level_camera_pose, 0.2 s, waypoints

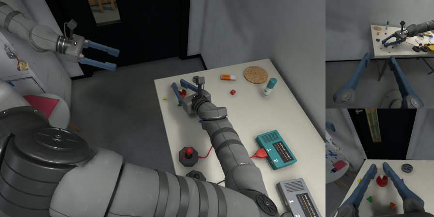R 30 694 561, -41 35 84, 90 0 44, 20. L -220 583 608, 91 41 -4, -4 0 -100, 60. Camera 727, -5 84 54, 100 5 0
R507673390459535584590500544020 L445646402591541496496500400060

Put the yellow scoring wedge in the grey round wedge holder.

R505672389447540575582500558020
